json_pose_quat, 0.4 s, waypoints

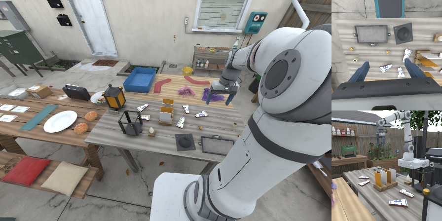R 469 -93 359, 0 0 -100, 1 100 0, 93. Base. Camera 3 156 760, 69 5 -72, 7 -100 0
{"arm": {"position": [0.469, -0.093, 0.359], "rotation": [0.000, -0.003, -1.000, 0.000], "gripper": 0.093}, "base": [0.000, 0.000, 0.000]}

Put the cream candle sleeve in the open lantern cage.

{"arm": {"position": [0.511, -0.195, 0.261], "rotation": [0.002, -0.016, -1.000, 0.000], "gripper": 0.043}}
